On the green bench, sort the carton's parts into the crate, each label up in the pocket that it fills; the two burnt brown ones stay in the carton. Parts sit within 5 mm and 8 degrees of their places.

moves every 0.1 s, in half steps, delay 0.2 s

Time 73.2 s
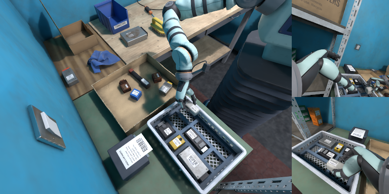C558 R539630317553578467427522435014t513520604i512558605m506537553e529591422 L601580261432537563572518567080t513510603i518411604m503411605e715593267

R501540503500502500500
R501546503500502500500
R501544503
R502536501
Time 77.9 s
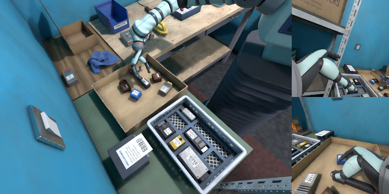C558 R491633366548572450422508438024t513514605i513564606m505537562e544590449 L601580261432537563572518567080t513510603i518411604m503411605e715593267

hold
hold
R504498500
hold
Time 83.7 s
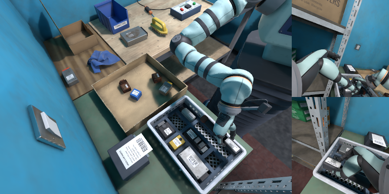C558 R564630282544584467418522447014t513521604i513556605m505538553e534602376 L601580261432537563572518567080t513510603i518411604m503411605e715593267

hold
hold
hold
R500512504499498502500
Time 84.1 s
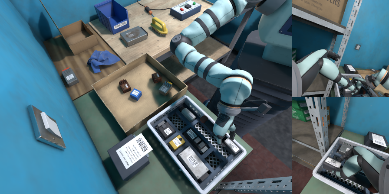C558 R564630282544584467418522447014t513521604i513556605m505538553e534602376 L601580260432537563572518567080t513510603i518411604m503411605e715593267

R500530504501498503500
R500540504501498503500
R500544504501498503500
R500542504
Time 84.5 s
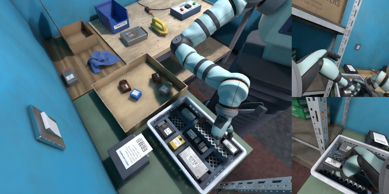C558 R564635282543584468419521446014t513521604i513556605m505538553e534604377 L601580260432537563572518567080t513510603i518411604m503411605e715593267

R501536503
R501526503
R501518503
hold
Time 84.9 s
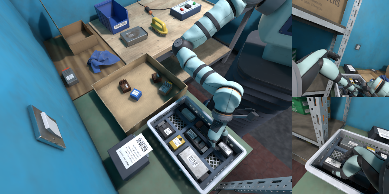C558 R563645282543585469419521445014t513521604i513556605m505538553e537608379 L601580260432537563572518567080t513510603i518411604m503411605e715593267

hold
R501496503
hold
R501498503t502527490i504474489
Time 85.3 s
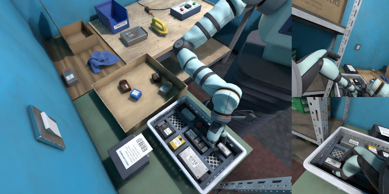C558 R563647282543585468419520445014t513521604i513556605m505538553e538609380 L601580260432537563572518567080t513510603i518411604m503411605e715593267

Rt500509498i501490498
Rt500499500i500501500
Rt500499500
Rt500499500i500502500
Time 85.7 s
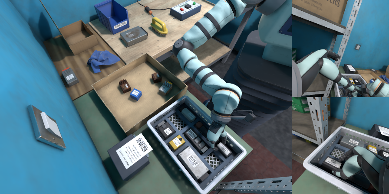C558 R564647282543585468419520445015t513520604i513557605m505538553e538609380 L601580260432537563572518567080t513510603i518411604m503411605e715593267

Rt500499500i500503500
Rt501496500i500505500m500500502
Rt501497500i500506500m500499505
Ri500506500m500498506
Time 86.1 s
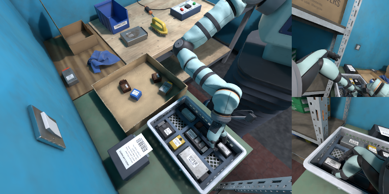C558 R563647282543585468419520445019t513517605i513559605m505538553e538609380 L601580260432537563572518567080t513510603i518411604m503411605e715593267

R502498501t500498500i499506500m500499506
Rt500499500i499506500m500500505
hold
R499496502
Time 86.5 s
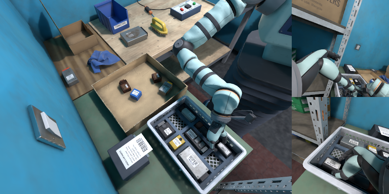C558 R563647282543585468419520445020t513516604i513562605m505536559e538609380 L601580260432537563572518567080t513510603i518411604m503411605e715593267

Ri499505501m500500501
R500496500m500500501
R500494500t500502500i500501501
R499490502t501510499i501491499m500500499
